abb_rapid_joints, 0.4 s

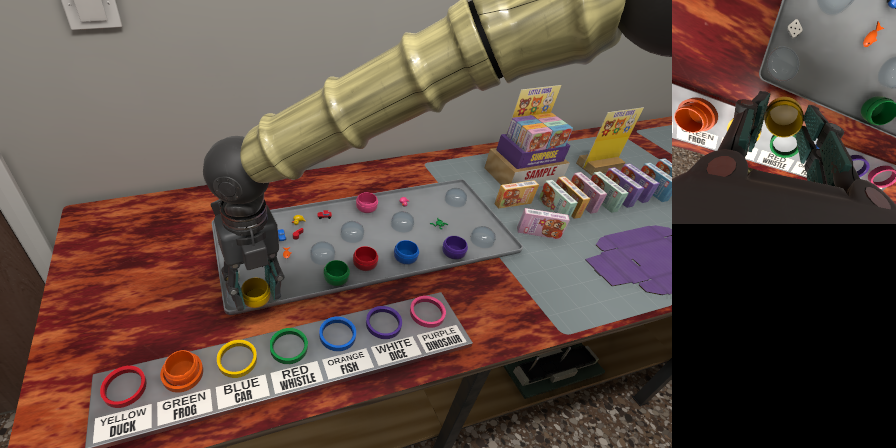R joints 128 6 45 96 -48 -55 57, 722 87 90, 1 -1 -100, 5 -100 1, 47. Torso joints 507. Camera 238 147 647, 70 -29 -66, -35 -94 3
MoveAbsJ [128.4,6.0,44.8,96.4,-47.7,-55.0,57.4], vmax, fine, tool0;
g_MoveTo 47.0;
Set_torso [507.4];

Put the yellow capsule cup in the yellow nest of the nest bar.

MoveAbsJ [130.2,2.4,47.1,102.1,-48.1,-51.9,63.2], vmax, fine, tool0;
g_MoveTo 43.6;
